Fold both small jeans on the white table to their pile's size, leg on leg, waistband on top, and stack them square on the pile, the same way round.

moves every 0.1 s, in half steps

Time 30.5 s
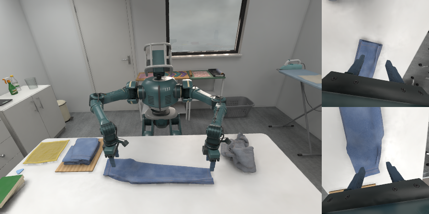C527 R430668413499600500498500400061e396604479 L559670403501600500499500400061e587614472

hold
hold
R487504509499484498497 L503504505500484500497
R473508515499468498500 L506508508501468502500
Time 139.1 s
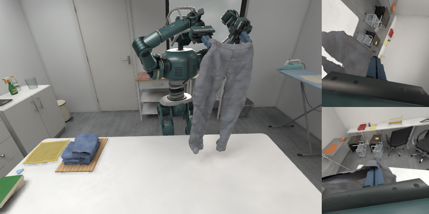C527 R560526443526553419405500470002e476526470 L610525459525554420516416449002e645513557

B505534513
B505535514
B505535514
B504533513
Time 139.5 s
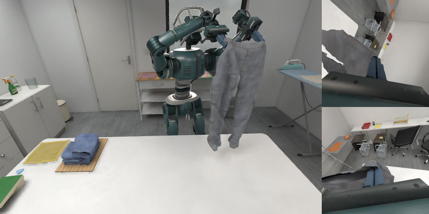C527 R580526447529553420406500466002e495526471 L629525466528554421518416449002e660513565

B504530512
B503525510
B503520508
B502513505
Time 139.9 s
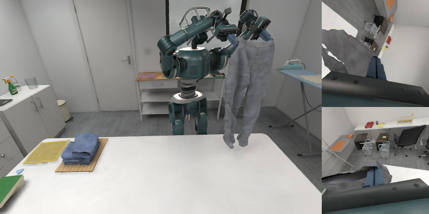C527 R593526450531553421407500463002e508526472 L642525471530554421520416450002e671513571

hold
hold
hold
hold
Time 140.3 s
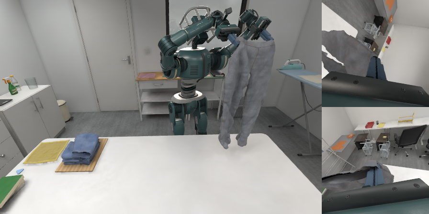C527 R593526450531553421407500463002e510526472 L642525471531554422520416450002e672513571

hold
hold
hold
hold
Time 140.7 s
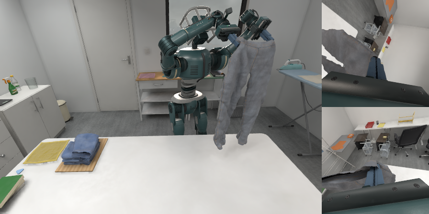C527 R593526450531553421407500463002e510526472 L642525471531554421520416450002e672513571

hold
hold
hold
hold
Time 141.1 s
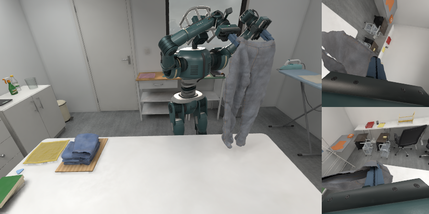C527 R593526451531553421407500463002e510526472 L643525471531554421520416450002e672513572

hold
hold
hold
hold
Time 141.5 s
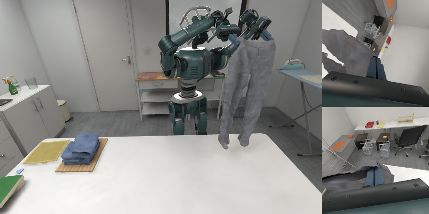C527 R593526451531553421407500463002e510526472 L643525471531554421520416450002e672513572

hold
hold
hold
hold
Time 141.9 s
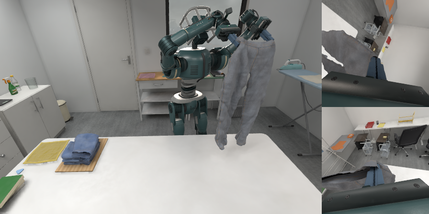C527 R593526450531553421407500463002e510526472 L642525471531554422520416450002e672513571

hold
hold
hold
hold
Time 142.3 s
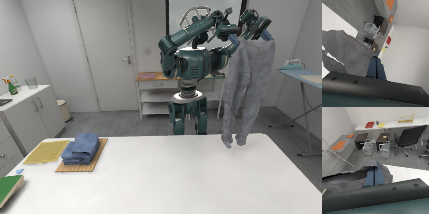C527 R593526450531553421407500463002e510526472 L642525471531554422520416450002e672513571

hold
hold
hold
hold
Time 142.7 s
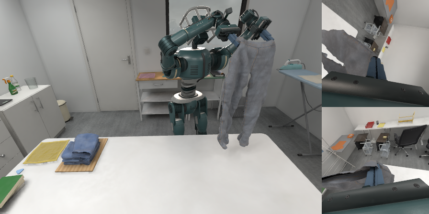C527 R593526450531553421407500463002e510526472 L642525471531554421520416450002e672513571

hold
hold
hold
hold
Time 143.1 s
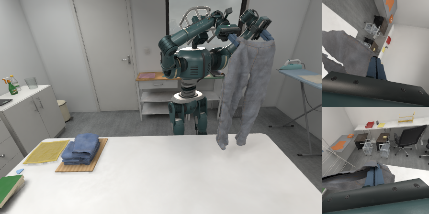C527 R593526450531553421407500463002e510526472 L642525471531554421520416450002e672513571

hold
hold
hold
hold
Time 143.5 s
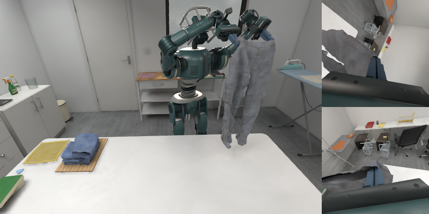C527 R593526450531553421407500463002e510526472 L642525471531554421520416450002e672513571

hold
hold
hold
hold
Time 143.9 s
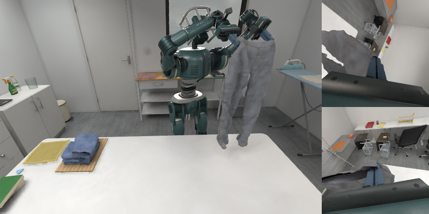C527 R593526450531553421407500463002e510526472 L642525471531554421520416450002e672513571

hold
hold
hold
hold
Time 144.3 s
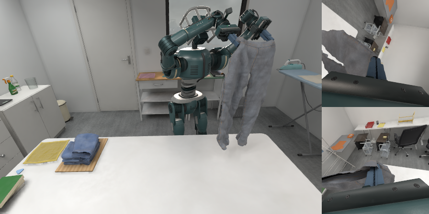C527 R593526450531553421407500463002e510526472 L642525471531554421520416450002e672513571

hold
hold
hold
hold
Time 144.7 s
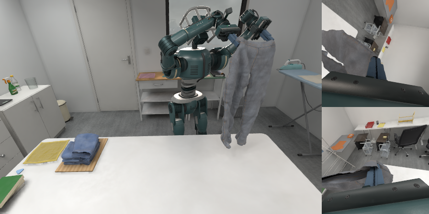C527 R593526450531553421407500463002e510526472 L642525471531554421520416450002e672513571

hold
hold
hold
hold
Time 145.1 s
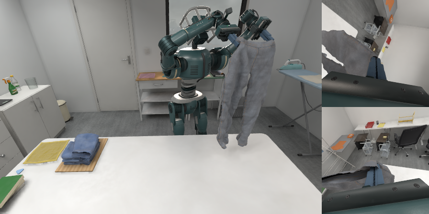C527 R593526450531553421407500463002e510526472 L642525471531554421520416450002e672513571

hold
hold
hold
hold
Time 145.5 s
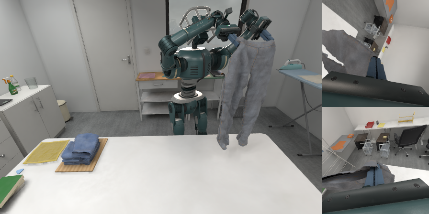C527 R593526450531553421407500463002e510526472 L642525471531554421520416450002e672513571

hold
hold
hold
hold
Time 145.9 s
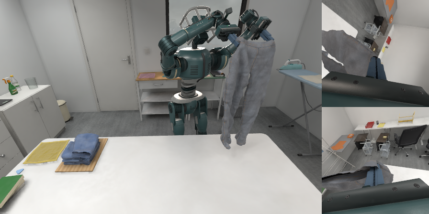C527 R593526450531553421407500463002e510526472 L642525471531554421520416450002e672513571

hold
hold
hold
hold
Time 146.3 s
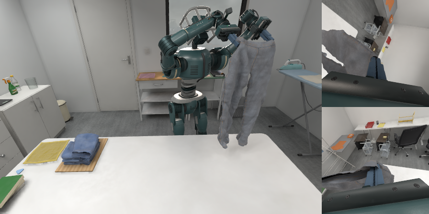C527 R593526450531553421407500463002e510526472 L642525471531554421520416450002e672513571

hold
hold
hold
hold
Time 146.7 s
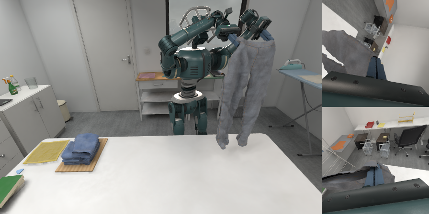C527 R593526450531553421407500463002e510526472 L642525471531554421520416450002e672513571

hold
hold
hold
hold
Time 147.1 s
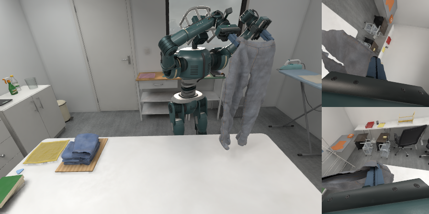C527 R593526450531553421407500463002e510526472 L642525471531554421520416450002e672513571

hold
hold
hold
hold
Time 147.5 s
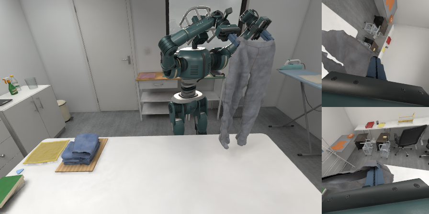C527 R593526450531553421407500463002e510526472 L642525471531554421520416450002e672513571

hold
R501500498
R510500484503494497500 L500500500500492500500
R519500470506488491500 L500500500500484500500
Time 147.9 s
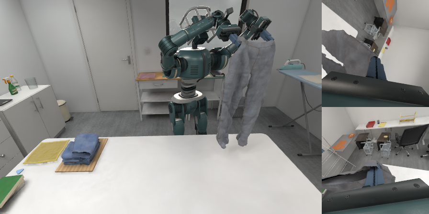C527 R595526449534554423408502461002e510527472 L643525471533554423522416451002e671513571

R521500460509486490500 L499500498500478500500
R521500460509484490500 L499500498502478501500
R524500463509484490500 L498500499502478501500
R524500465508484488500 L499500502500480500500
